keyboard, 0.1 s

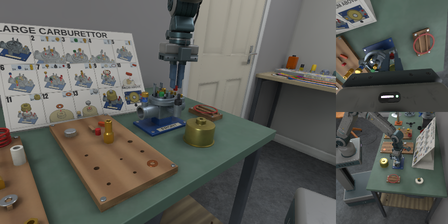R 35 139 612, 0 100 0, 90 0 43, 12. Camera 243, 3 36 93, 100 -7 0

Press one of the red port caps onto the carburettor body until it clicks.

> f1 x12
